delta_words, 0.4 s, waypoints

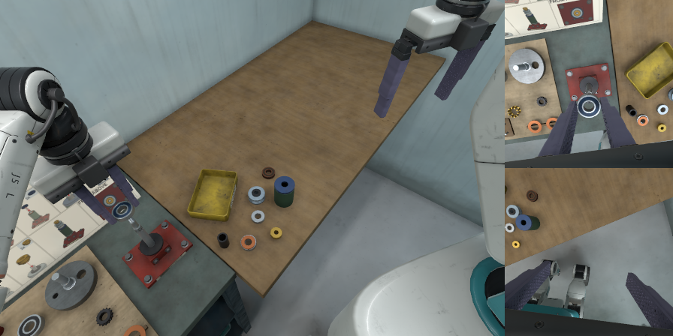R 290 342 428, 0 100 0, 95 0 32, 128. L -276 437 264, 0 100 0, 67 0 74, 39. Base. Camera 658, -4 78 63, 100 6 0

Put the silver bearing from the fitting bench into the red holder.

R right 0 L down 94 close 38 B500500500
